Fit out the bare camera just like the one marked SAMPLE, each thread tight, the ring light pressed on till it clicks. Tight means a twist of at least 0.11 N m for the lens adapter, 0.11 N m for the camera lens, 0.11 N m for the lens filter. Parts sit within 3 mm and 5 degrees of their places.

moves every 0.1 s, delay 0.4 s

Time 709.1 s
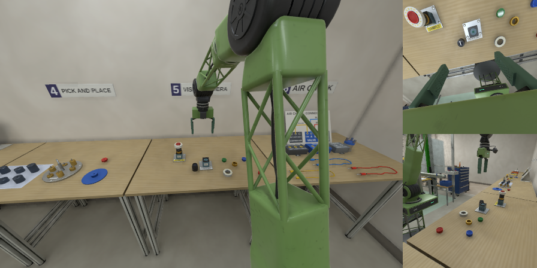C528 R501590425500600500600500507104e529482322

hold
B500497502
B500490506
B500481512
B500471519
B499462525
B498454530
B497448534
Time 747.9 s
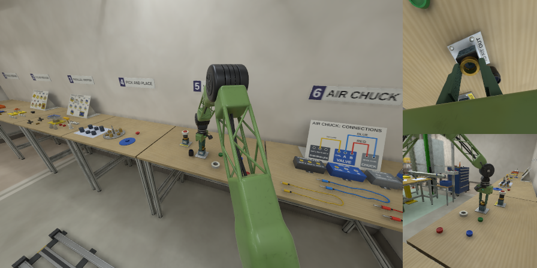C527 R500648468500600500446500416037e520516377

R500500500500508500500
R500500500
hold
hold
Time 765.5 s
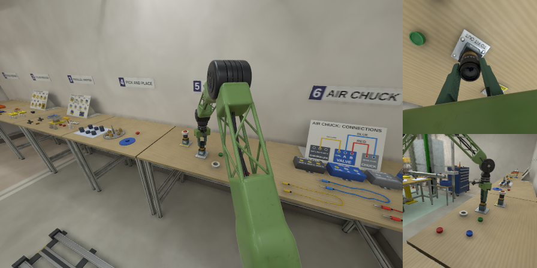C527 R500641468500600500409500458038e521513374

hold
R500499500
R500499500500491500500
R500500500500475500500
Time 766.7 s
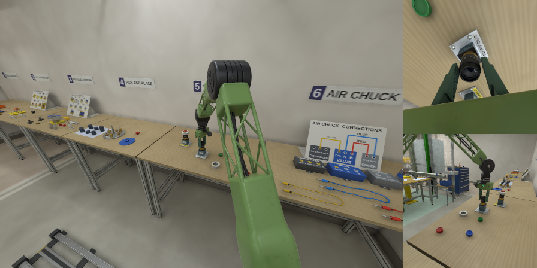C527 R500641468500600500450500414048e521514374

R500500500500461500500
R500500500500461500500
R500500500500460500500
R500500500500460500500
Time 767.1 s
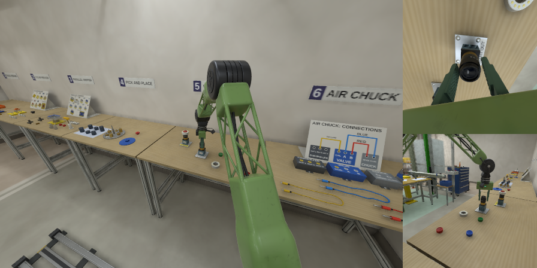C527 R500641468500600500508500400048e521514374

R500499500500460500500
R500499500500460500500
R500500500500460500500
R500501500500461500500
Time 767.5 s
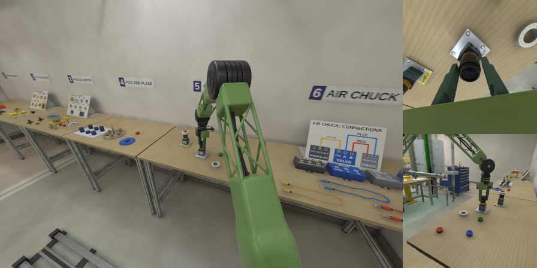C527 R500641468500600500569500427048e521514374

R500500500500461500500
R500500500500460500500
R500500500500460500500
R500500500500460500500
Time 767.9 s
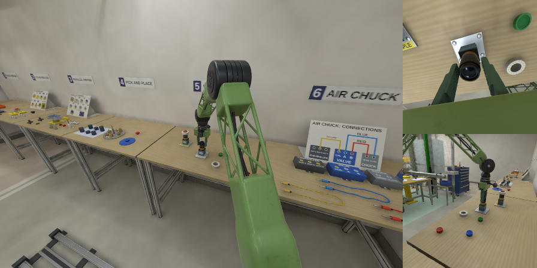C527 R500641468500600500596500472048e521513374

R500500500500460500500
R500500500500460500500
R500500500500461500500
R500499500500461500500
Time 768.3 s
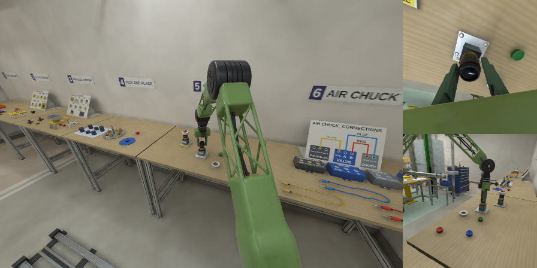C527 R500641468500600500592500538048e521514374

R500500500500460500500
R500500500500460500500
R500500500500460500500
R500500500500460500500
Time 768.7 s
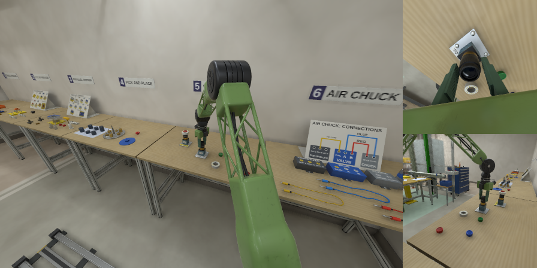C527 R500641468500600500554500584048e521514374

R500500500500460500500
R500500500500461500500
R500500500501461500500
R500500500500460500500
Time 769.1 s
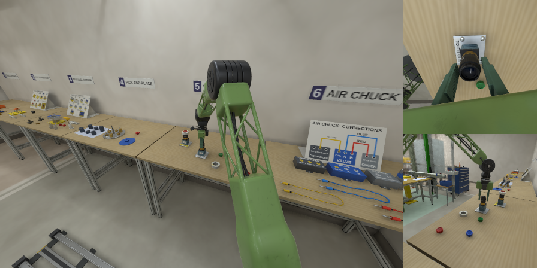C527 R500641468500600500497500600048e521514374

R500499500500460500500
R500500500500460500500
R500500500500460500500
R500500500500460500500
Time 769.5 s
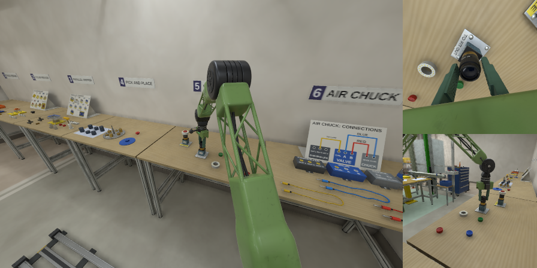C527 R500641468500600500441500581048e521513374

R500500500500461500500
R500499500500479500485
R500500500500510500500
R500500500500532500500
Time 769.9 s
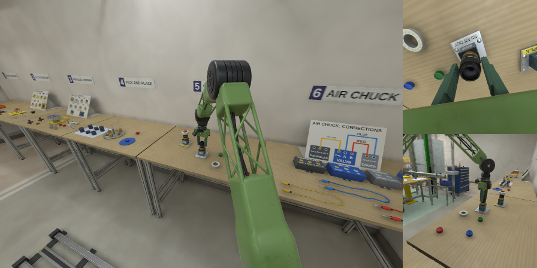C527 R500641468500600500408500539048e521513374

R500500500500540500500
R500500500500541500500
R500500500500540500500
R500500500500540500500
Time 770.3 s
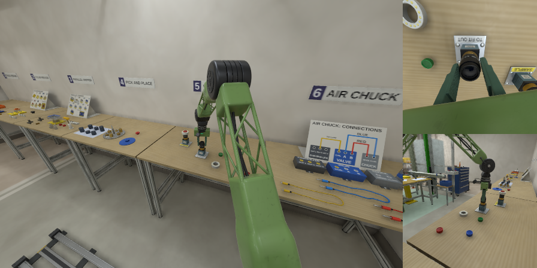C527 R500641468500600500402500521039e521514374

R500500500500540500500
R500500500500540500500
R500500500500540500500
R500500500500540500500
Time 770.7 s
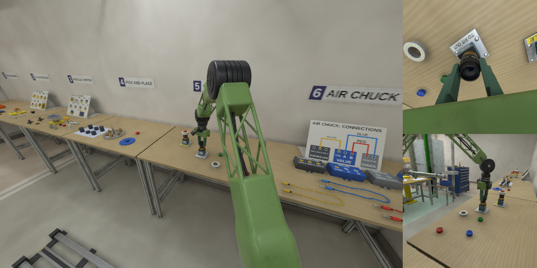C527 R500641468500600500432500574039e521514374

R500500500500540500500
R500500500500539500500
R500500500500539500500
R500500500500540500500
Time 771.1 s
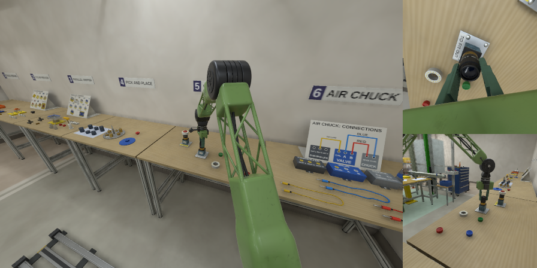C527 R500641468500600500486500599039e521514374

R500500500500540500500
R501500500500540500500
R501500500500540500500
R500500500500540500500
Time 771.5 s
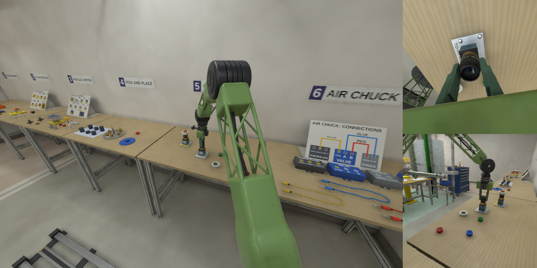C527 R500641468500600500538500593039e521514374

R500500500500540500500
R500500500500540500500
R501500500500540500500
R501500500500540500500
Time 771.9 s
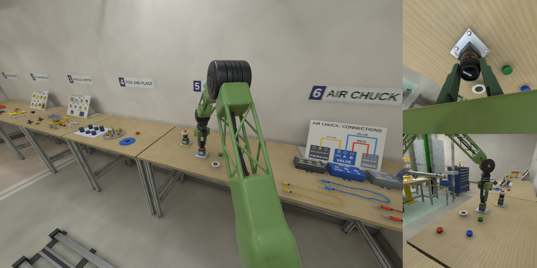C527 R500641468500600500588500548039e521513374

R500500500500540500500
R500500500500540500500
R500500500500540500500
R501500500500540500500
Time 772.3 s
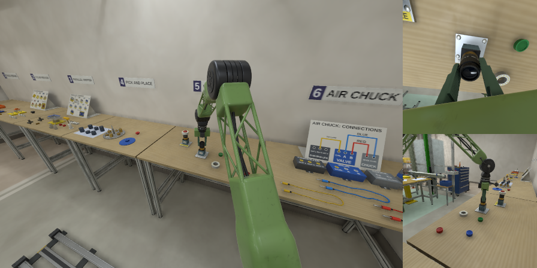C527 R500641468500600500599500489039e521513374

R501500500500539500500
R501500500500539500500
R500500500500540500500
R500500500500540500500
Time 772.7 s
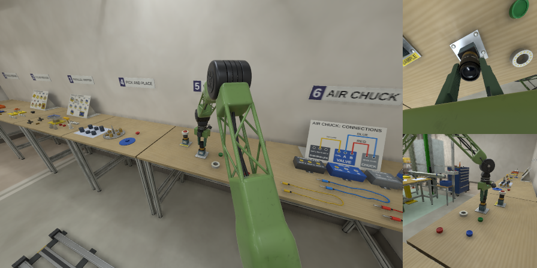C527 R500641468500600500576500435039e521513374

R500500500500540500500
R501500500500540500500
R501500500500540500500
R501500500500540500500
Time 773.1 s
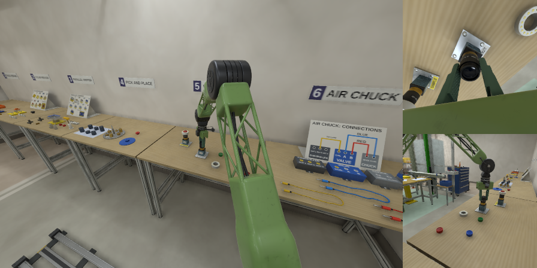C527 R500641468500600500533500406039e521513374

R500500500500540500500
R500500500500540500500
R500500500500540500500
R501500500500540500500
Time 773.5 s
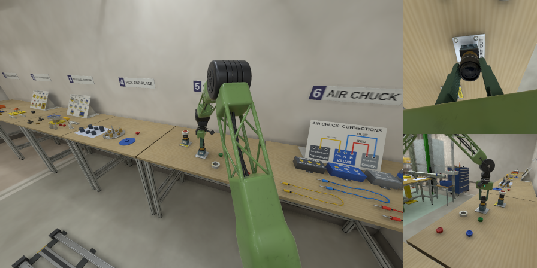C527 R500641468500600500466500406039e521513374

R501500500500531500510
R500500500500515500509
hold
R500500500
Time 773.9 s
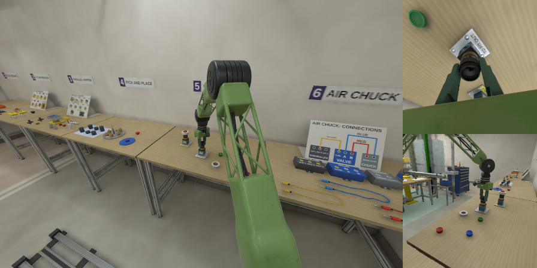C527 R500641468500600500418500442039e521513374

hold
hold
R500500500500483500500
R500500500500466500500
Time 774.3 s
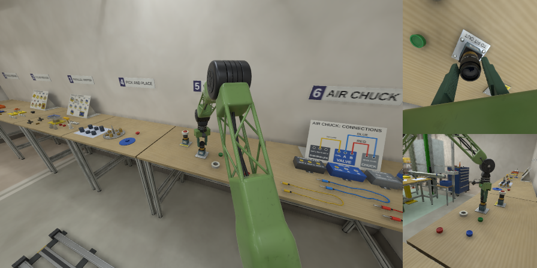C527 R500641468500600500408500460048e521514374

R500500500500460500500
R500500500500460500500
R500500500500460500500
R500500500500460500500
R500500500500460500500
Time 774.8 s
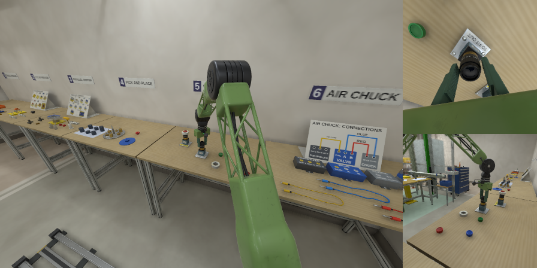C527 R500641468500600500421500439048e521514374

R500500500500460500500
R500500500500460500500
R500500500500460500500
R500500500500460500500
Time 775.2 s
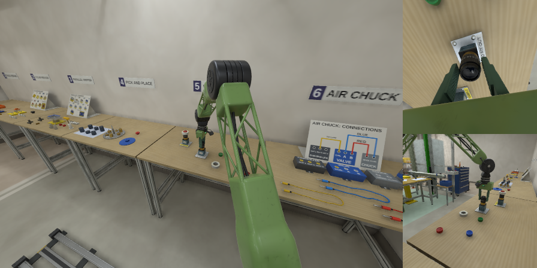C527 R500641468500600500470500405048e521513374

R500500500500460500500
R500500500500460500500
R500500500500461500500
R500500500500461500500
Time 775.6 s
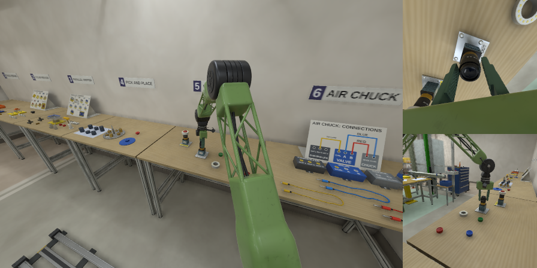C527 R500641468500600500537500407048e521513374

R500500500500460500500
R500500500500460500500
R500500500500460500500
R500500500500460500500
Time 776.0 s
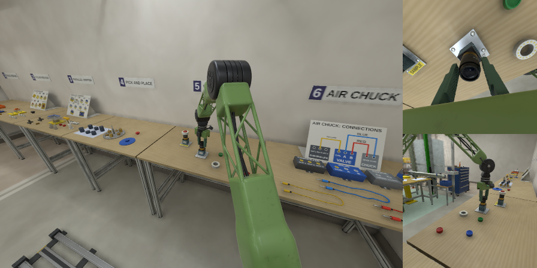C527 R500641468500600500583500444048e521513374

R500500500500460499500
R500500500500460499500
R500500500500460500500
R500500500500460500500
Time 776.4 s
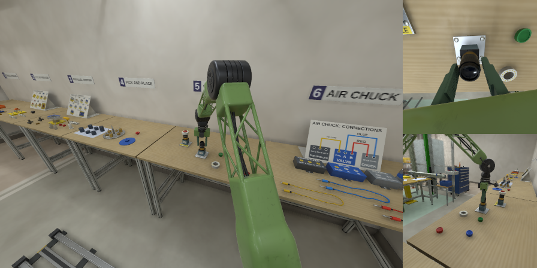C527 R500641468500600500600500502048e521513374

R500500500500460500500
R500500500500460500500
R500500500500460500500
R500500500500460500500
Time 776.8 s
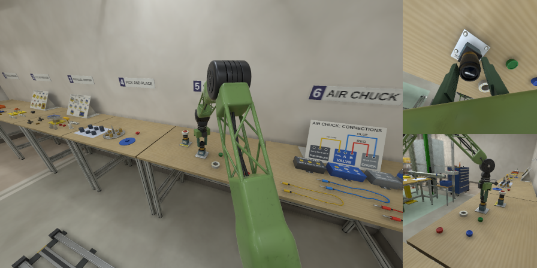C527 R500641468500600500581500558048e521513374

R500500500500461500500
R500500500500461500500
R500500500500460500500
R500500500500460500500
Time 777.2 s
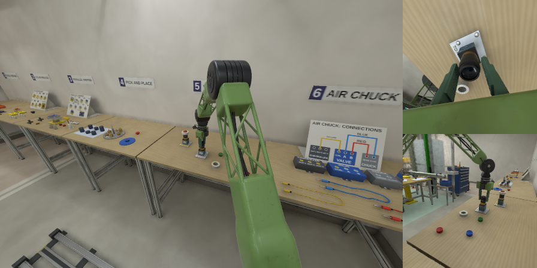C527 R500641468500600500533500594048e521513374

R500500500500460500500
R500500500500460500500
R500500500500460500500
R500500500500460500500
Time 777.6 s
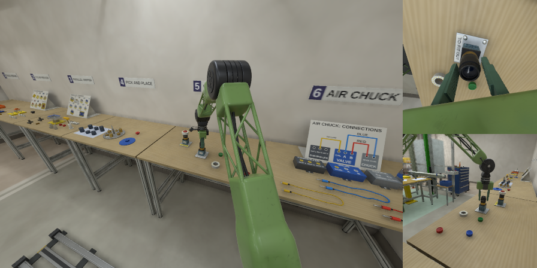C527 R500641468500600500481500598048e521513374

R500500500500460500500
R500500500500460500500
R500500500500460500500
R500500500500466500485
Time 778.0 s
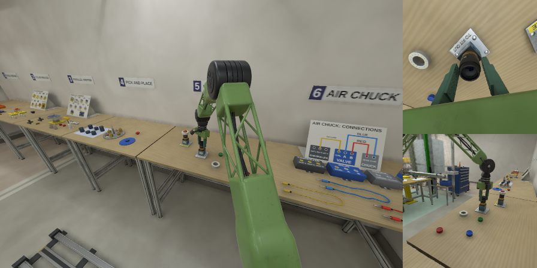C527 R500641468500600500423500564048e521514374

R500500500500494500500
R500500500500524500500
R500500500500538500500
R500499500500540500500
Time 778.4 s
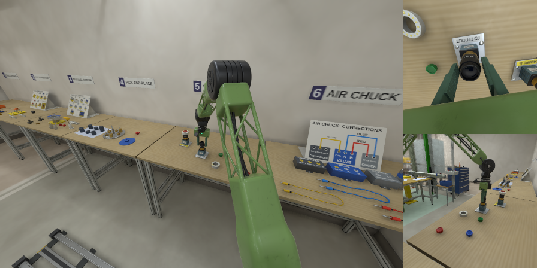C527 R500641468500600500401500510048e521514374

R500499500500540500500
R500499500500540500500
R500499500500540500500
R500499500500540500500
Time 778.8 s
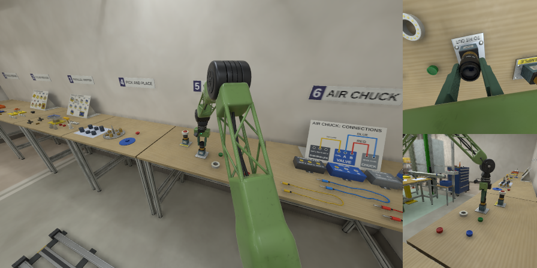C527 R500641468500600500406500535039e521514374

R500499500500540500500
R500499500500540500500
R500499500500540500500
R500499500500540500500
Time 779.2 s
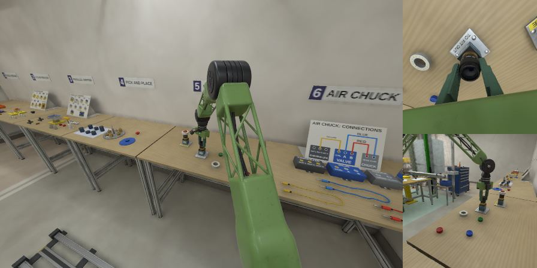C527 R500641468500600500450500586039e521514374

R500499500500540500500
R500499500500540500500
R500499500500540500500
R500499500500540500500
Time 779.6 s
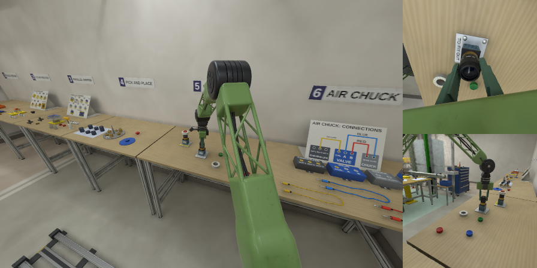C527 R500641468500600500508500600039e521514374

R500499500500539500500
R500499500500539500500
R500499500500540500500
R500499500500540500500
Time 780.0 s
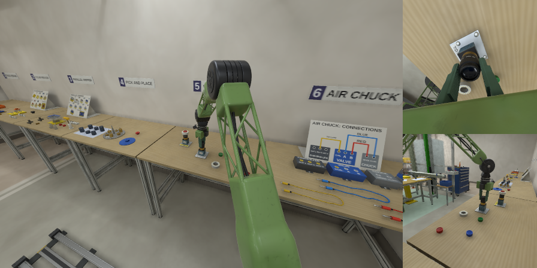C527 R500641468500600500557500582039e521513374

R500499500500540500500
R500499500500540500500
R500499500500540500500
R501499500500540500500
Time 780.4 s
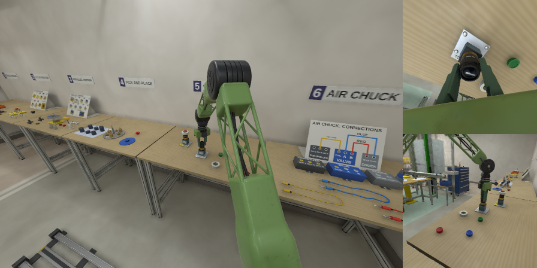C527 R500641468500600500594500535039e521513374

R501499500500540500500
R500499500500540500500
R500499500500540500500
R500499500500540500500
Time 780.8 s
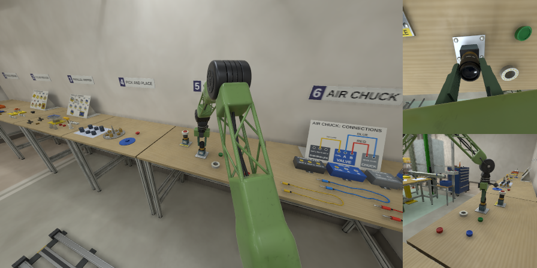C527 R500641468500600500595500468039e521513374

R501499500500540500500
R501499500500540500500
R501499500500540500500
R500499500500540500500
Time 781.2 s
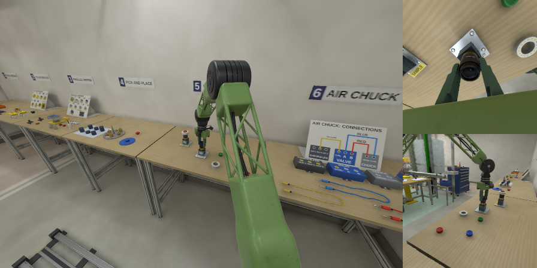C527 R500641468500600500566500425039e521513374

R500499500500539500500
R501499500500539500500
R501499500500540500500
R501499500500540500500
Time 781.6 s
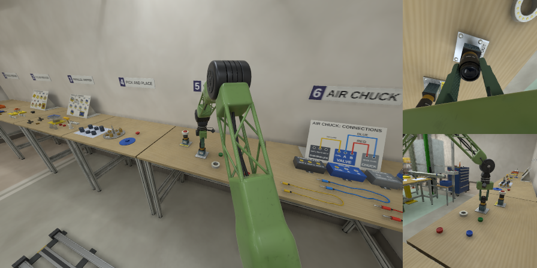C527 R500641468500600500504500400039e521514374

R500499500500540500500
R500499500500540500500
R501499500500537500510
R501499500500523500509
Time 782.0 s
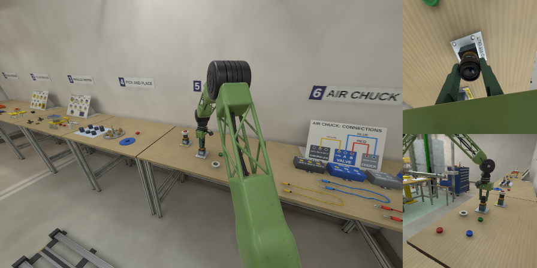C527 R500641468500600500453500412039e521514374

R500500500500508500500
hold
hold
hold
